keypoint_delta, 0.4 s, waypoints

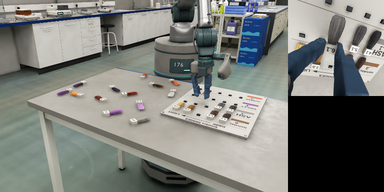R 268 413 979, 7 100 -5, 83 -9 -56, 25. Base. Camera 478, 0 39 92, 100 0 0

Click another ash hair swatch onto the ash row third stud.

R520522484520498485479503513 B500500500
